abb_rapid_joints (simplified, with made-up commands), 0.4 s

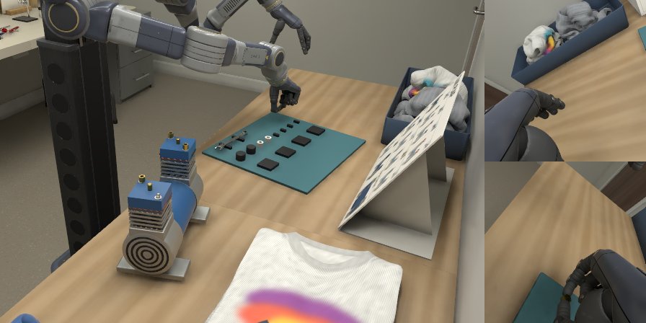R joints -20 78 -100 54 88 -38 -5, 422 273 825, 0 -1 -100, 18 98 -1, 0, tips 18 35 106, 19 56 108, 6 45 63, -10 41 57, -22 41 51. L joints 92 47 -51 116 50 -99 5, 374 448 974, 0 0 -100, -97 -26 0, 96, tips 15 12 123, 21 -106 124, 4 -106 125, -13 -107 122, -28 -104 102. Torso joints 552. Base. Camera 857 -1070 1425, -33 81 -49, 91 40 5
T_ROB_R: MoveAbsJ [-20.0,77.7,-100.2,54.5,88.4,-37.9,-5.0], v10, fine, tool0;
T_ROB_R: g_MoveTo 0.4;
T_ROB_R: Set_thumb [17.9,34.9,105.9];
T_ROB_R: Set_index [18.8,56.0,107.5];
T_ROB_R: Set_middle [6.5,44.7,63.0];
T_ROB_R: Set_ring [-10.2,41.0,57.0];
T_ROB_R: Set_little [-21.7,41.2,51.1];
T_ROB_L: MoveAbsJ [92.5,47.5,-50.9,116.0,50.2,-98.6,5.4], v10, fine, tool0;
T_ROB_L: g_MoveTo 96.0;
T_ROB_L: Set_thumb [15.1,12.0,123.1];
T_ROB_L: Set_index [21.1,-105.7,124.2];
T_ROB_L: Set_middle [4.0,-106.2,125.3];
T_ROB_L: Set_ring [-12.5,-106.9,121.5];
T_ROB_L: Set_little [-28.1,-104.4,102.2];
Set_torso [551.8];
Set_base [0.0,0.0,0.0];

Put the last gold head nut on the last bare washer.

T_ROB_R: MoveAbsJ [-19.5,78.4,-99.9,55.2,88.4,-38.6,-4.8], v20, fine, tool0;
T_ROB_R: g_MoveTo 0.0;
T_ROB_R: Set_thumb [18.1,39.2,103.9];
T_ROB_R: Set_index [19.6,51.2,105.2];
T_ROB_R: Set_middle [6.5,44.2,63.6];
T_ROB_R: Set_ring [-10.1,42.8,55.9];
T_ROB_R: Set_little [-21.6,42.0,51.2];
